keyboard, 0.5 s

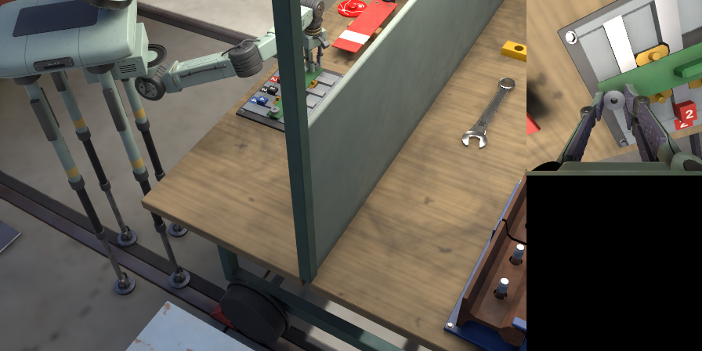R 55 1447 1936, 0 100 0, -83 0 -56, 29. Base. Camera 1507, -7 73 68, 100 10 0

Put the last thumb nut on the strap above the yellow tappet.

> s1 e39 x3
